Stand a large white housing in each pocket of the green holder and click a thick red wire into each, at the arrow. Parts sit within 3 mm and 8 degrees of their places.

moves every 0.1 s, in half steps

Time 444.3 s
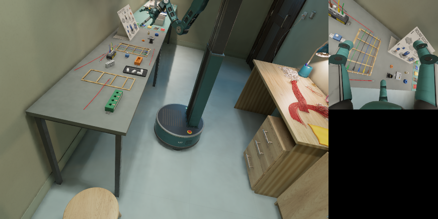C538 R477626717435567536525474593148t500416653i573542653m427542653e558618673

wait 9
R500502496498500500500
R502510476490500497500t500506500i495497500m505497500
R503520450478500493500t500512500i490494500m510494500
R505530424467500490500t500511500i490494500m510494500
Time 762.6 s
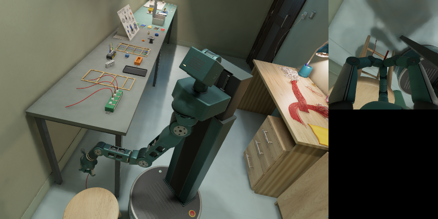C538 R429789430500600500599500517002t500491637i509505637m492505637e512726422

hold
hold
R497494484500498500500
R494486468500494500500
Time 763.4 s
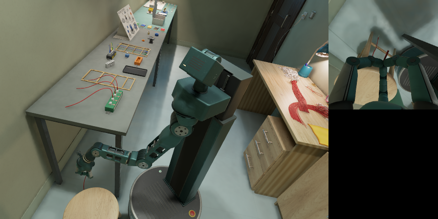C538 R428780421500600500597500524002t500491637i509505637m492505637e511725419

R495440482500492502500
R495430486500490504500
R497422490502490504500
R495418492502492506500
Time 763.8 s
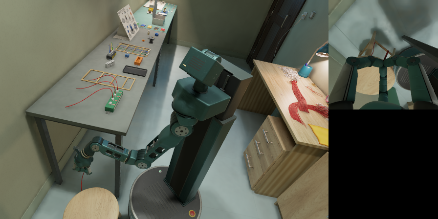C538 R427764418496600501595503531002t500491637i509505637m492505637e510725418

R495416492502492506500
R495416490502492506500
R495414492501492508500
R492414493501492510500
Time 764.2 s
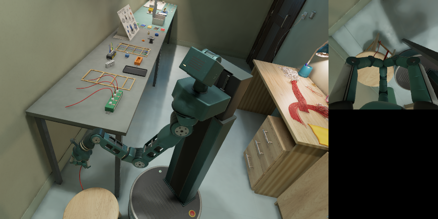C538 R425746416490599502593509536002t500491637i509505637m492505637e506723418

R492414495503494512500
R492412497503496514500
R492410497503496516500
R490408499503498520500
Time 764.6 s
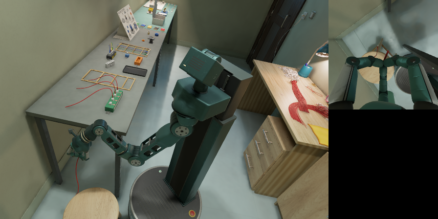C538 R423726415478597504590519540002t500491637i509505637m492505637e500720418

R490410501505500520500
R490412503505500520500
R490412505505500520500
R491412509503500520500
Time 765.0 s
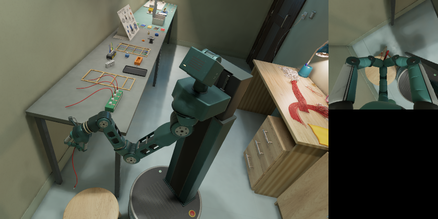C538 R421709416464593507586530541002t500491637i509505637m492505637e494715418

R491414511503502518500
R491416511503502518500
R491418511503502518500
R493422514503504516500
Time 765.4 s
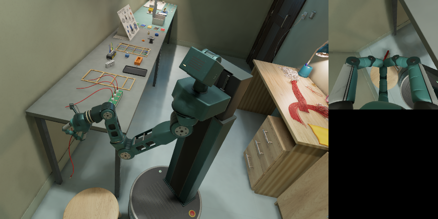C538 R419688419450586509581543540002t500491637i509505637m492505637e486708419

R493436512503504514500
R495454508501502510500
R498476504
R498492502500500502500
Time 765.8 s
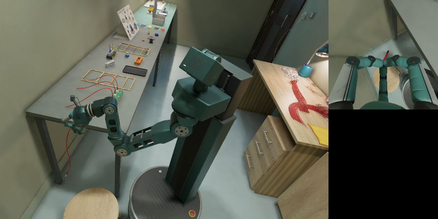C538 R418679421445583511579547539002t500491637i509505637m492505637e481703420

hold
hold
hold
hold
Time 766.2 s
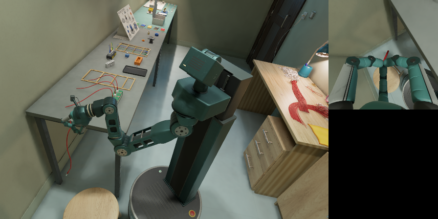C538 R417680421445583511579547539002t500491637i509505637m492505637e481704420

hold
hold
hold
hold
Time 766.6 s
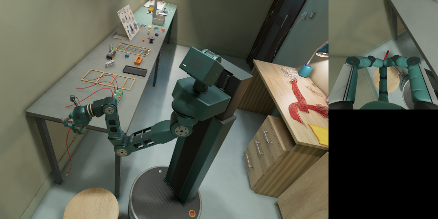C538 R417680421445583511579547539002t500491637i509505637m492505637e481704420

hold
hold
hold
R502498500
R502494500
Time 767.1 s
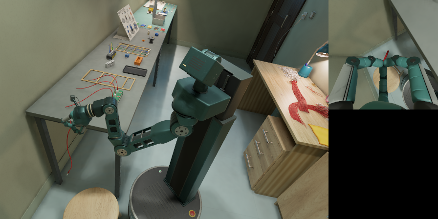C538 R418680421445583511579547539002t500491637i509505637m492505637e481704420

R500486500e500486500
R500478500e502476500
R500470500e502470500
R500464500e500464500
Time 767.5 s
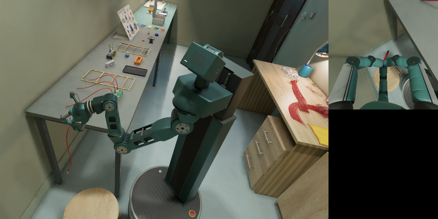C538 R418674421445583511579547539002t500491637i509505637m492505637e481699420

R500456500e496456500
R500448500e492452499
R500454500e496454500
R500458500e500458500
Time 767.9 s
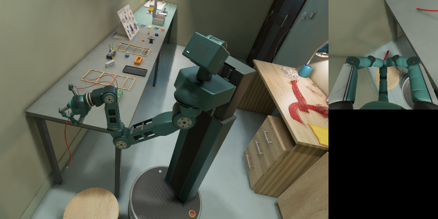C538 R417664421445583511579547539002t500491637i509505637m492505637e480689420

R500460500e502460500
R500458500e500460500
R500458500e500460500
R500458500e500458500
